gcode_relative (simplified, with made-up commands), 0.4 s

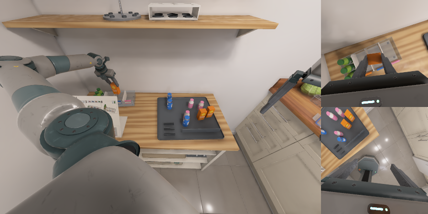R 515 -86 456, 0 0 -100, 0 -100 0, 128. L 363 856 191, 28 19 -94, 56 -83 0, 47. Base. Head 45 47. Camera 110 60 717, 48 48 -73, 71 -71 0

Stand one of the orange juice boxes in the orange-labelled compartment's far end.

T2 G91 G1 X-22.4 Y61.4 Z-10.9 A-0.2 B-0.1 C11.0 S37.3
